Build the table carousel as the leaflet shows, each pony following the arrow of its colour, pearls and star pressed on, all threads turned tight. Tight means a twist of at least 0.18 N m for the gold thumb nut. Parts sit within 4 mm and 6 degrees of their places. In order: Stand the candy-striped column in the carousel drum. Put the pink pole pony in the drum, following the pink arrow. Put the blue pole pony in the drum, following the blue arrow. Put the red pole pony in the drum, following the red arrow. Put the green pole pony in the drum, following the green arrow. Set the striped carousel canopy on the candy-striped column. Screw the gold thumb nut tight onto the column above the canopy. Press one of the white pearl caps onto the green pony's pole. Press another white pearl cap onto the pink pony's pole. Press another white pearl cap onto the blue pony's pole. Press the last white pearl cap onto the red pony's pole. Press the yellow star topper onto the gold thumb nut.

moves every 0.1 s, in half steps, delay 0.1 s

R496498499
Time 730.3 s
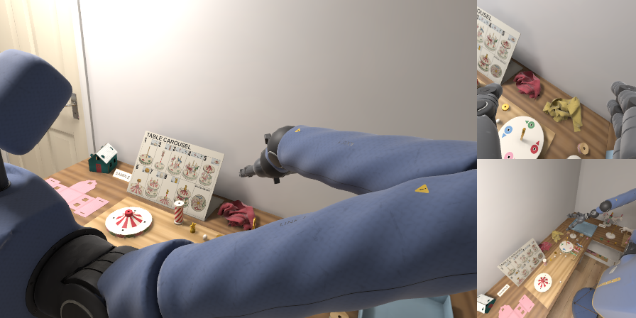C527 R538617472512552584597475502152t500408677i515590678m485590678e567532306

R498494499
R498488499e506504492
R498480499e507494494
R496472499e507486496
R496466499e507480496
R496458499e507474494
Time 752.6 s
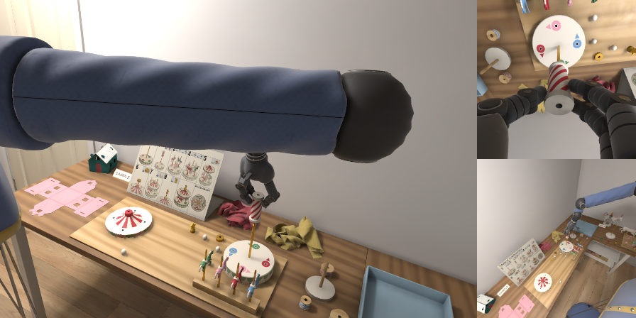C527 R531645471517596524419500559027t500475676i515525678m485525678e540530350

R496520499e501510502
R496544499e502522508
R498566499e503534510
R498576501
R498586499
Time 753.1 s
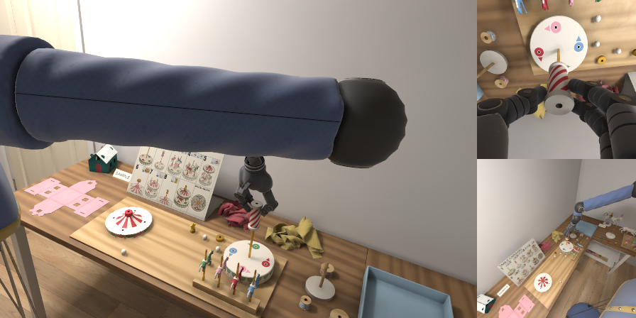C527 R531656471517596524419500559027t500475676i515525678m485525678e540533352

R498582499e498544513
R497586497e496546516
R498580499e497546511
R498570499e497538511
R498556499e497534509
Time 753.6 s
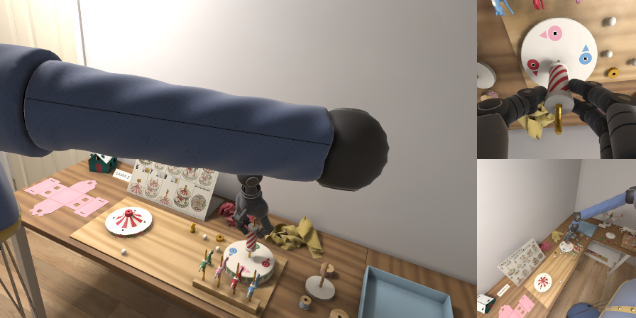C527 R531678472517596524419500559027t500475676i515525678m485525678e540545357

R498538499e497526505
R495524497t500510497i500492498m500492498
R496510499t500503499i500497499m500497499
Rt500499500i500501500m500501500
Rt500498500i500502500m500502500
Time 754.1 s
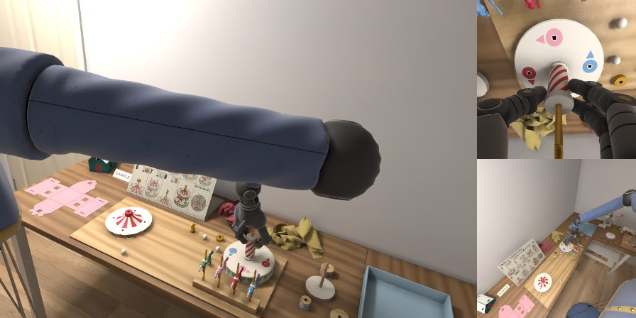C527 R531687471517596524419499559029t500474676i515526678m485526678e539550358

Rt500497500i500503500m500503500
Rt500496500i500504500m500504500
R498496501t500493500i500506500m500507500
Rt500494500m500505500
hold
Rt500498500m500501500
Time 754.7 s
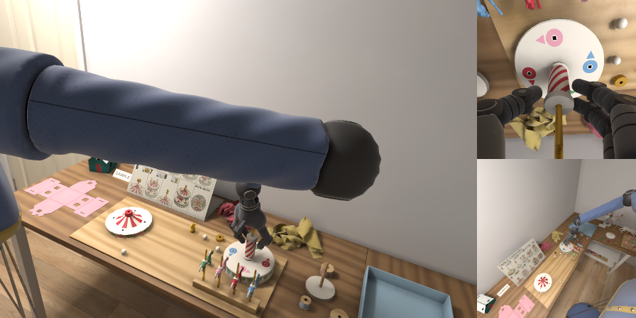C527 R531687471517596524419500559043t500467676i515532678m485533678e539550358

Ri500501500
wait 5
R500496500
hold
R498496499
hold
R496494499
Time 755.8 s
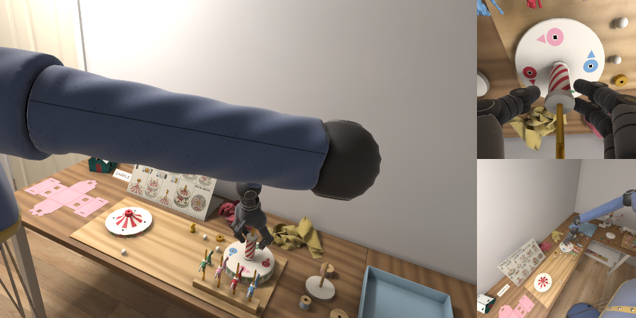C527 R531687471517596524419500559046t500465676i515534678m485534678e539550358

R498476501
R498458499
R491452492
R482456480
R470454463e502476464
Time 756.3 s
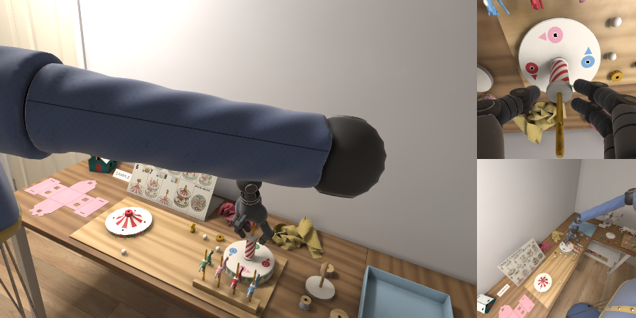C527 R530679470517595524419500559046t500465676i515534678m485534678e540546354

R457450446502496501500t500504500i500496500m500496500e499476440
R443454427509490508500t500511500i500489500m500489500e494484395
R433460416513484517500t500503500i500498500m500498500
R429468411518480518500t500503500i500496500m500496500
R431476414518480518500t500501500i500499500m500499500
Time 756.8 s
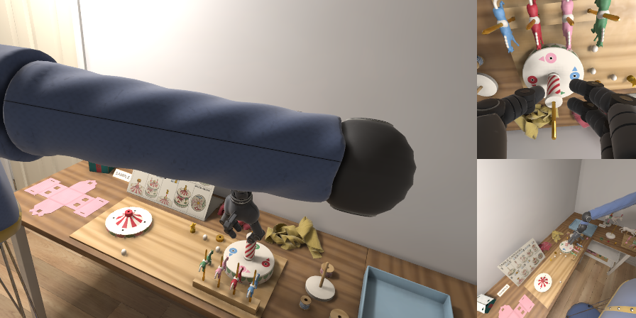C527 R517668453509594532415490552034t500471676i515528678m485528678e537543325

R443492436512486513500t500505499i500496499m500496499
R461504461506494507500t500501500i500499500m500500501e484504438
R481508485t500502500i500498500m500498500e494500473
R493502496
Ri500499500
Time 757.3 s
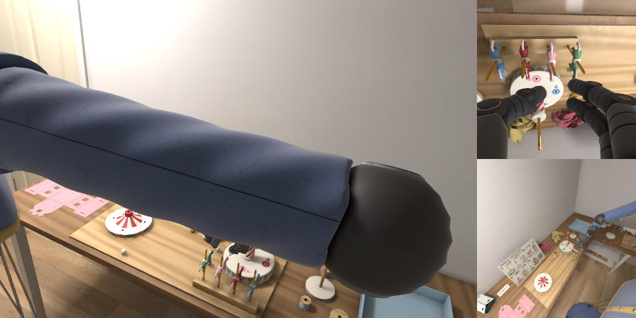C527 R507667441500592539412481544029t500474676i515526678m485526678e533543311

Rt500504499i500497499m500496499
Rt500501500i500500501m500499500
Rt500503500i500498500m500498500
R496506499502498499500t500500501i500501500m500500501
R493522498501498498500t500499500i500499500
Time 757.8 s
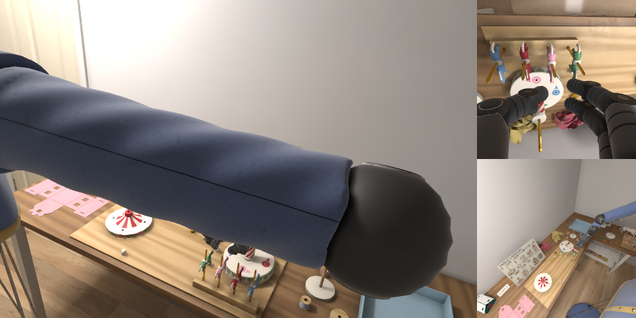C527 R507667441500592539412481544024t500477676i515524678m485523678e533543311

R492538494501500496500t500498500
R492548494
R494550495501500498500
R495550497e500522508
R497548497502500499500e500518508
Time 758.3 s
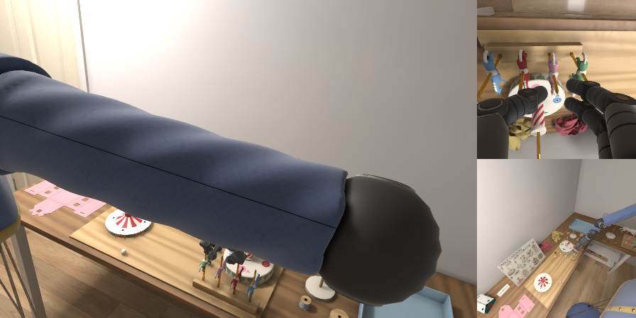C527 R506678440501592540412482543025t500475676i515523678m485523679e533548312

R497538497e500514506
R497530497
R495526497
R498520499
hold
